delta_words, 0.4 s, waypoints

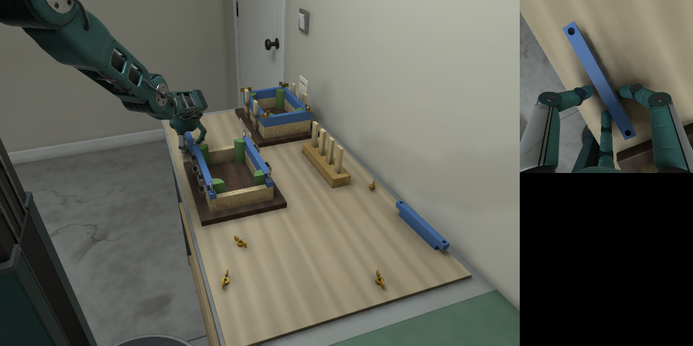R -260 669 1179, -2 95 31, 75 22 -62, 46, tips 0 -31 153, 27 16 153, -27 16 152. Base. Camera 709, -1 56 83, 100 2 0

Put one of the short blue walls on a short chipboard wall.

R down 4 near 1 cw 1 close 8t500506500i494497500m505498500 B500500500
